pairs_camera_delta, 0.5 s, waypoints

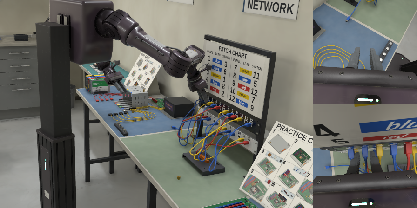R 243 -25 1883, 41 78 47, 41 30 -86, 23. L -191 -77 2155, 60 78 -21, -58 24 -78, 23. Base. Camera 805, 4 -95 -31

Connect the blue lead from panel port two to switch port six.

R: position x=-58 y=-34 z=-32 rotation rx=-0.1 ry=-0.2 rz=+0.3 | L: position x=+1 y=+0 z=+0 | base forward=+0 left=+0 turn_left=+0.0
